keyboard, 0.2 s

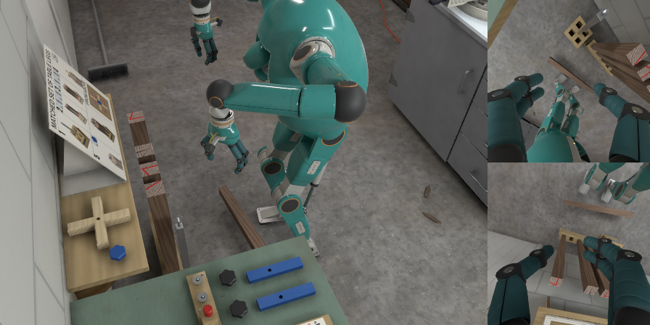R -158 997 1501, -1 100 1, 63 1 -77, 43, tips 0 -31 145, 12 30 147, -12 29 147. L -65 955 924, 0 100 0, -88 0 47, 74, tips 0 46 146, 12 -45 147, -12 -45 147. Base. Camera 1966, -1 72 69, 100 1 0

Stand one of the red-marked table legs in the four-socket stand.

B 7 -11 -0.1
